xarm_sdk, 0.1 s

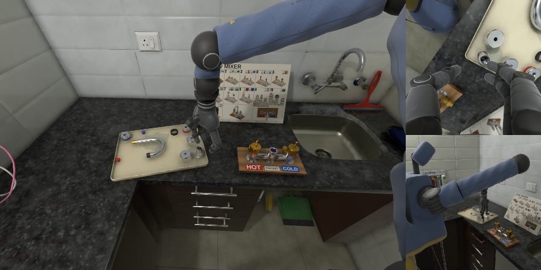R 611 -73 111, 0 0 -100, 86 51 0, 53, tips 0 -39 177, 15 37 178, -15 37 178. Base. Head -6 44. Camera 138 -13 619, 71 -7 -70, -10 -99 0
arm.set_servo_cartesian([611.4, -73.2, 110.9, -179.8, 0.0, 120.7])
arm.set_gripper_position(298)
arm.move_thumb(0.0, -38.8, 176.6)
arm.move_index(15.2, 37.1, 178.2)
arm.move_middle(-15.2, 37.0, 178.4)
base.move(0.0, 0.0, 0.0)
head.move(-5.9, 43.9)

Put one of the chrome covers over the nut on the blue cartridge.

arm.set_servo_cartesian([620.5, -17.1, 100.6, -180.1, -0.4, 130.2])
arm.set_gripper_position(299)
arm.move_thumb(0.0, -38.9, 176.5)
arm.move_index(15.2, 37.2, 178.1)
arm.move_middle(-15.2, 37.1, 178.4)
head.move(-5.7, 43.9)
